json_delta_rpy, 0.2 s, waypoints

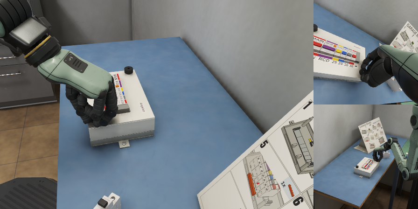R 129 -422 79, -1 -1 -100, 37 -93 0, 10, tips 17 39 148, 32 74 149, 7 64 148, -13 50 68. Base. Camera -196 -732 451, 71 35 -61, 46 -89 3

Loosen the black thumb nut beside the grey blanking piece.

{"arm": {"position": {"x": 2.2, "y": 0.1, "z": -0.1}, "rotation": {"roll": 0.4, "pitch": -0.4, "yaw": 11.2}, "grip": 0.00, "thumb": {"thumb_x": 7.5, "thumb_y": 35.3, "thumb_z": -15.0}, "index": {"index_x": -4.5, "index_y": -19.6, "index_z": -7.6}, "middle": {"middle_x": 0.3, "middle_y": -10.5, "middle_z": -5.9}, "ring": {"ring_x": -1.0, "ring_y": 1.9, "ring_z": -0.8}}, "base": {"forward": 0.1, "left": 0.0, "turn_left": 0.0}}
